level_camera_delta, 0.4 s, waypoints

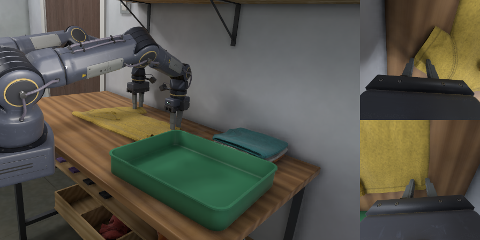R 13 378 1113, 0 100 0, 60 0 80, 28. L -180 377 1372, 1 100 0, -60 0 -80, 31. Base. Camera 392, 3 30 95, 100 -8 0

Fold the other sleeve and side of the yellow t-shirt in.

R497503496500500500492 L497504496500500500492 B500500500
